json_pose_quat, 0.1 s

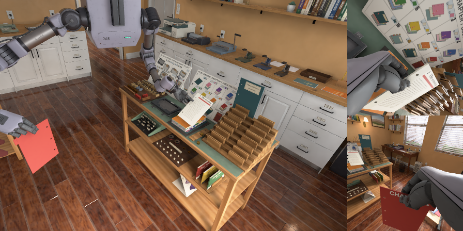R 420 -480 307, -18 49 -85, 81 57 15, 0, tips 15 40 124, 21 52 126, 5 51 125, -12 43 55, -28 40 51. L 290 435 166, 94 32 -15, 32 -58 75, 0, tips 15 -42 124, 21 -54 125, 5 -53 124, -12 -43 56, -28 -40 50. Base. Camera 1247 -357 867, -68 46 -56, 51 86 8
{"right": {"position": [0.420, -0.480, 0.307], "rotation": [0.199, -0.426, -0.863, -0.186], "gripper": 0.000, "thumb": [0.015, 0.040, 0.124], "index": [0.021, 0.052, 0.126], "middle": [0.005, 0.051, 0.125], "ring": [-0.012, 0.043, 0.055], "little": [-0.028, 0.040, 0.051]}, "left": {"position": [0.290, 0.435, 0.166], "rotation": [0.173, 0.627, 0.426, 0.628], "gripper": 0.000, "thumb": [0.015, -0.042, 0.124], "index": [0.021, -0.054, 0.125], "middle": [0.005, -0.053, 0.124], "ring": [-0.012, -0.043, 0.056], "little": [-0.028, -0.040, 0.050]}, "base": [0.000, 0.000, 0.000]}

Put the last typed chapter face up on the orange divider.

{"right": {"thumb": [0.019, 0.066, 0.112], "index": [0.020, 0.037, 0.120], "middle": [0.005, 0.041, 0.120], "little": [-0.028, 0.041, 0.051]}, "left": {"position": [0.271, 0.435, 0.152], "rotation": [0.260, 0.585, 0.496, 0.587], "thumb": [0.021, -0.076, 0.105], "index": [0.019, -0.035, 0.116], "middle": [0.005, -0.037, 0.115], "little": [-0.027, -0.040, 0.051]}}
